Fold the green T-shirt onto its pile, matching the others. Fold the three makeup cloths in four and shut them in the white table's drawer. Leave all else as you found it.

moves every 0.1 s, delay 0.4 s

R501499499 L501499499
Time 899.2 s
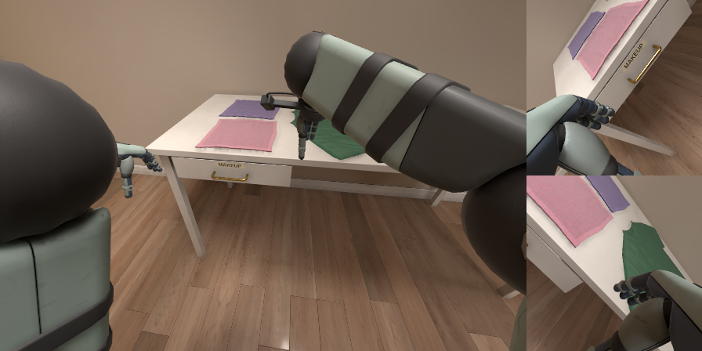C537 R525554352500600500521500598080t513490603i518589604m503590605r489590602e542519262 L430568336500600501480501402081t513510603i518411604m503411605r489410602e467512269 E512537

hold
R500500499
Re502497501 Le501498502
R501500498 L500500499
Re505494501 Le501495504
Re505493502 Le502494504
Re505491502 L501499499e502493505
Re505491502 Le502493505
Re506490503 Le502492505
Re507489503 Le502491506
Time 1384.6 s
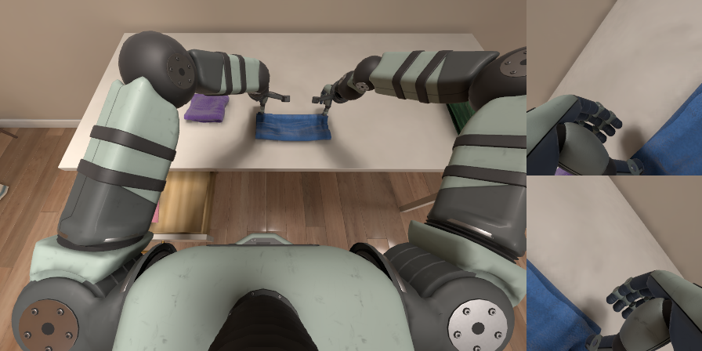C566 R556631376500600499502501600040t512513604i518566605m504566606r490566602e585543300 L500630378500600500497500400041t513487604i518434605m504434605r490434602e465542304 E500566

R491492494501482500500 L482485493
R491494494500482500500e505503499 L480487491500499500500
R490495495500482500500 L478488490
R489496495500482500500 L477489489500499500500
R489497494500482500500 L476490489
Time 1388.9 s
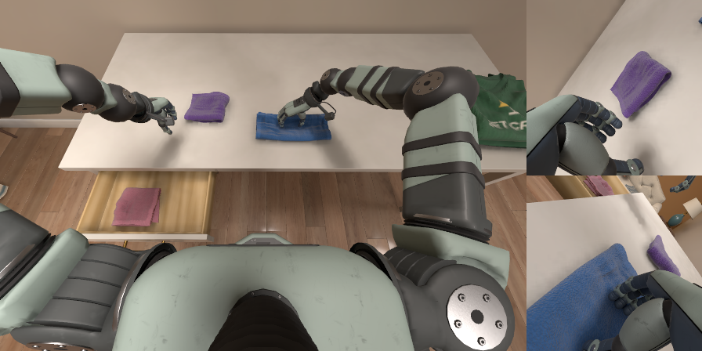C566 R527643364500600499400500500052t512507604i518572605m504571605r490572602e572558309 L431611342500600500501500400041t513487604i518434605m504434605r490434602e409514271 E500566

hold
Rt500504500i500497500m500497500r500497500
Rt500506500i500495500m500495500r500495500
hold
Ri500495500m500495500r500495500
Rt500506500i500495500m500495500r500495500
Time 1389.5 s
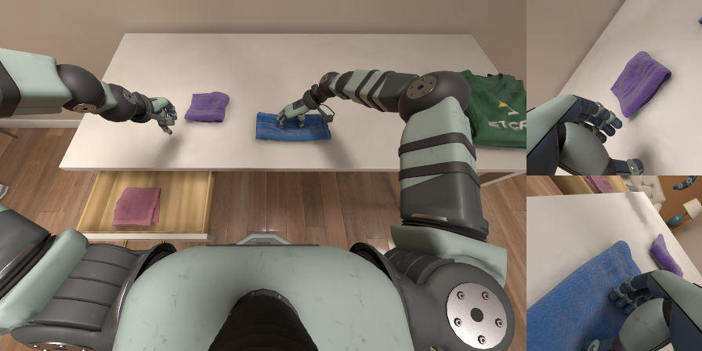C566 R527644365499600500400499500051t513507604i518571605m504571605r490571602e572559310 L431611343500600500501500400041t513487604i518434605m504434605r490434602e409515272 E500566

Ri500495500r500495500 L501499499
Ri500495500m500495500r500495500
Rt500505500i500495500m500496500r500495500
Rt500505500i500495500m500496500r500495500
Rt500505500i500495500m500496500r500495500
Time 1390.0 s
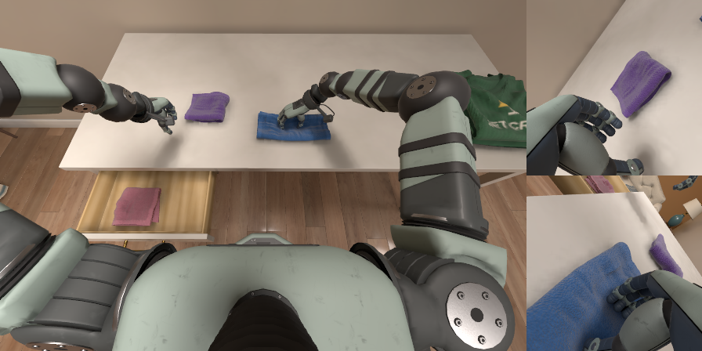C566 R527644365499600500400499499042t512510604i518565605m504565605r490565602e572559310 L431611342500600500501500400041t513487604i518434605m504434605r490434602e409515272 E500566

Rt500505500i500494500m500496501r500495500
Rt500505500i500494500m500496501r500495500
Rt500506500i500494500m500496500r500495500
Ri500493500m500495500r500494500
Rt500506500i500493500m500495500r500494500
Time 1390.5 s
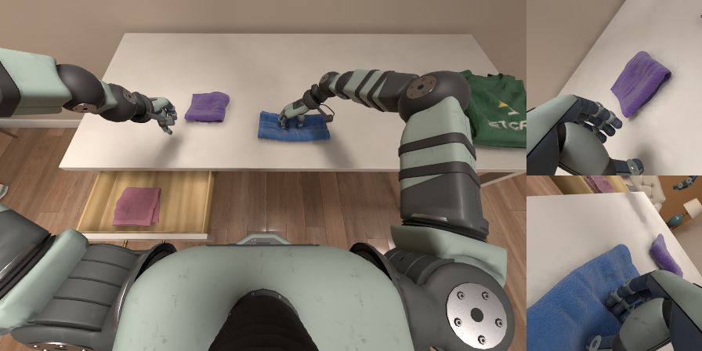C566 R527644365499600500400499500034t512513604i518559606m504559605r489557602e572559310 L431611342500600500501500400041t513487604i518434605m504434605r490434602e409514272 E500566

Rt500506500i500493499m500496500r500494500
Rt500507500i500492499m500496500r500494500
Rt501507499i500493499m500496500r500494499
Rt501508500i500494500m500496501r500494499
Rt501508500i500494500m500496501r500494499
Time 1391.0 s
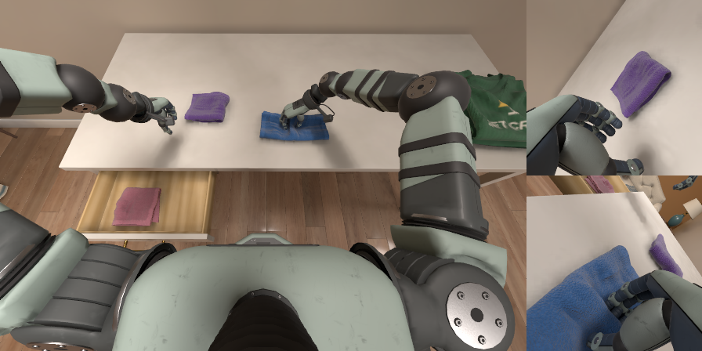C566 R527644365499600500400499500023t512516605i518552606m504552605r489551603e572559310 L431611342500600500501500400041t513487604i518434605m504434605r490434602e409514272 E500566

Rt500503500i500494500m500496501r500495500
Ri500492498m500495500r500495500
Ri500493498m500495500r500495500
Rm500495500
Ri500498499m500495500
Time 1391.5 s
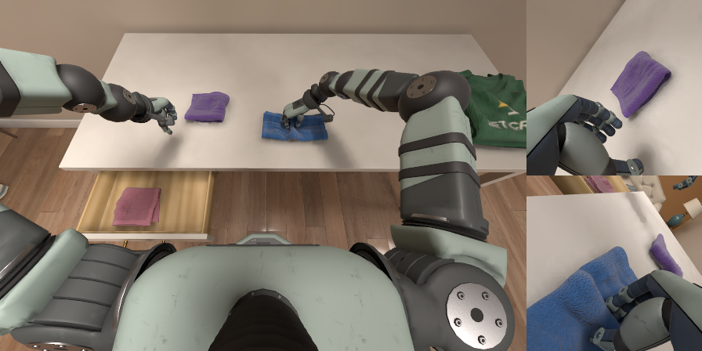C566 R527644365500600500400500500013t512520605i518545606m504546606r489543602e572559310 L431611342500600500501500400041t513487604i518434605m504434605r490434602e409514272 E500566

Rt501513498i499494498m500499499
Rt502526492i498487494m500495496
Rt504538485i497482490m500492494
R502505498500500500500t505539483i497481489m501491495
hold
Ri497480489
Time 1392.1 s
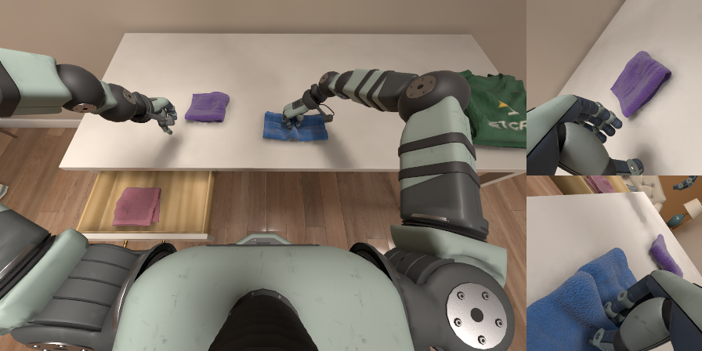C566 R526644365500600500400500499009t512519605i518539605m504541605r489538602e572559310 L431611342500600500501500400041t513487604i518434605m504434605r490434602e409514272 E500566

Rm503491495
Rt505537483m503490495
hold
hold
Rm503490495
Rt505538483
hold
hold
Rm503489495
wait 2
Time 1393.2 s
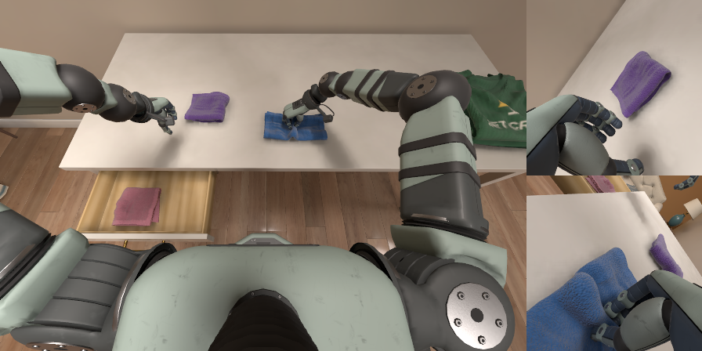C566 R526644365500600501400500499004t512522605i518539605m502540605r489538602e572559310 L431611342500600500501500400041t513487604i518434605m504434605r490434602e409514272 E500566

R502505498
Rm502489494
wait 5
R502501498
R502496498
R502490498t504538482
R502483498
R501480498
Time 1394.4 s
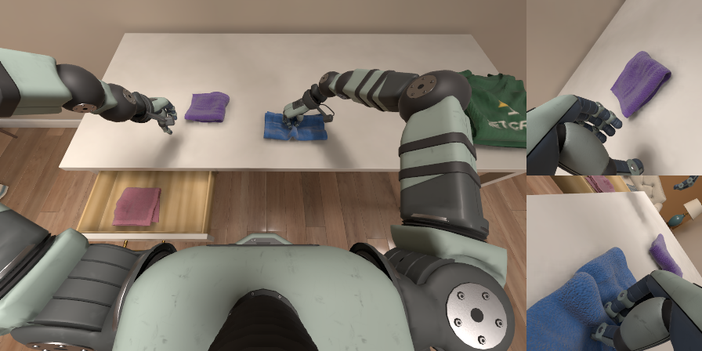C566 R527643365500600500400500499004t513523605i518540605m504540606r489538602e572558310 L431611342500600500501500400041t513487604i518434605m504434605r490434602e409514272 E500566

R500480498
R500480499
R501480499
R501480498
R501480498
